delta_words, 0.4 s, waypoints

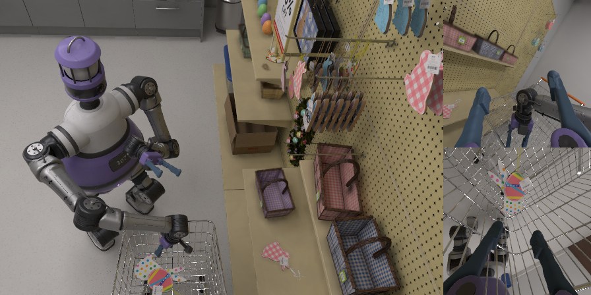R -118 1498 547, -30 95 -7, -68 -26 -69, 50. L -105 1218 742, 74 -13 -66, -56 -68 -48, 100. Camera 2306, 6 81 58, 100 -8 0

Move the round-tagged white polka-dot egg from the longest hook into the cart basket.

R up 90 tipaway 0 open 40 L right 0 tipaway 0
